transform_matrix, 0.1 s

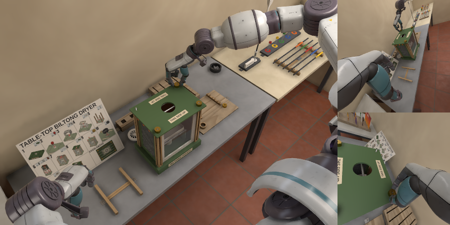R 756 -115 299, -1 -1 -100, 71 71 -1, 10, tips 19 35 153, 25 75 155, 9 56 87. L 458 520 439, 0 0 -100, -70 71 0, 77, tips 21 -9 154, 30 -106 155, 6 -107 154. Base. Camera 11 572 1241, 50 -43 -75, -65 -76 0
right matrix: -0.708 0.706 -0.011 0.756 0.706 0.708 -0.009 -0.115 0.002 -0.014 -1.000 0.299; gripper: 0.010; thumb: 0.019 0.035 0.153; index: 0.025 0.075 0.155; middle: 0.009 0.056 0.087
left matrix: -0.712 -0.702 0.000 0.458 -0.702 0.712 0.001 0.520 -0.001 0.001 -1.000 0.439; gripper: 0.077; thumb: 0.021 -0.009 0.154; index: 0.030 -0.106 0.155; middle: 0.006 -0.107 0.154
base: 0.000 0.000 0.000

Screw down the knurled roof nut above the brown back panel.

right matrix: -0.708 0.707 -0.012 0.756 0.707 0.707 -0.011 -0.115 0.000 -0.016 -1.000 0.299; gripper: 0.012; thumb: 0.021 0.032 0.153; index: 0.024 0.079 0.155; middle: 0.009 0.056 0.086
left matrix: -0.712 -0.702 0.000 0.457 -0.702 0.712 0.001 0.520 -0.001 0.001 -1.000 0.439
